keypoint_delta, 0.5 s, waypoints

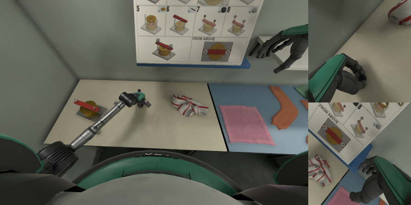R 394 236 325, -1 100 0, -14 0 99, 65, tips 15 7 124, 21 86 126, 4 86 125, -13 87 122, -28 89 109. L -86 635 405, 0 100 0, -29 0 -96, 13, tips 15 -30 125, 24 -58 126, 6 -59 126, -10 -43 56, -22 -42 51. Base. Head 2 55. Camera 1430, 0 83 55, 100 0 0

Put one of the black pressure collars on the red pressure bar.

R500500501t500500500i500500500m500500500r500501500l500500500 L453453488505500511496500487t501486496i499507498m500506498r500500500l500500500 B500500500
